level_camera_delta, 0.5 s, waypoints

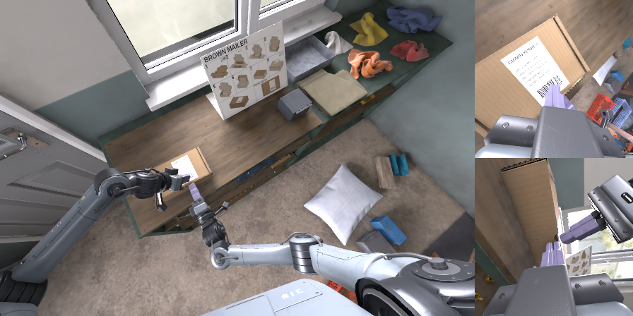R -186 738 156, -48 9 87, -4 -100 8, 3. L -209 709 187, 34 88 33, 92 -24 -32, 0. Base. Head -17 69. Camera 803, 0 93 36, 100 0 0

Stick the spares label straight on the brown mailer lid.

R571461500500500500540 L456449480499500500540 B500500500
